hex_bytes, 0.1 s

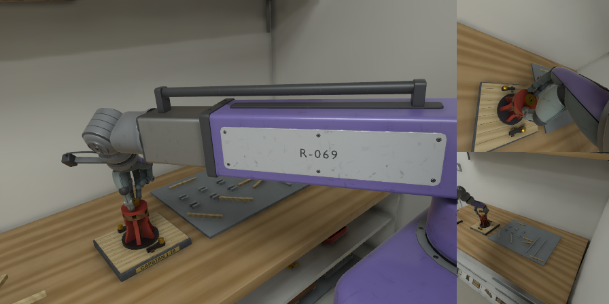R -249 368 663, 1 100 0, -7 1 100, 35, tips 15 22 122, 24 72 123, 7 72 123, -8 31 78, -18 32 69. Base. Camera 498, -3 37 93, 100 7 0

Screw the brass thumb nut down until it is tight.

8087FD7FA8038025709F6800800800800800800800800800800800800800800800800800800
